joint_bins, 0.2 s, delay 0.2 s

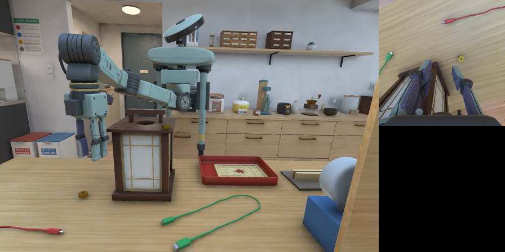R joints 34 106 -88 45 100 -103 26, 881 -116 971, 0 1 -100, -22 -98 0, 40. Torso joints 613. Base. Camera 1322 182 1159, -97 -10 -24, -11 99 3

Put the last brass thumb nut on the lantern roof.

147 117 128 151 122 138 77 85 129 128 128 128
